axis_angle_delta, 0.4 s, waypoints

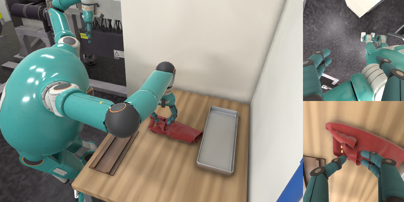R 450 -268 940, 0 0 -100, 93 -37 0, 34, tips 0 -26 146, 12 25 147, -12 25 147. L 197 328 1101, -10 -1 -99, -1 -100 1, 106, tips 0 62 145, 12 -61 146, -12 -61 146. Base. Camera 209 -950 1583, 21 77 -60, 97 -26 1

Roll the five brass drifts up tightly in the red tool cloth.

right position: -0.2 0.0 -2.1; rotation: -0.13 0.46 -0.88 0.1; gripper: 3.3; thumb: 0.0 0.0 0.0; index: 0.0 0.0 0.0; middle: 0.0 0.0 0.0
left position: 0.0 0.0 0.0; gripper: 10.7; thumb: 0.0 0.1 0.0; index: 0.0 0.1 0.0; middle: 0.0 0.0 0.0
base: 0.0 0.0 0.0
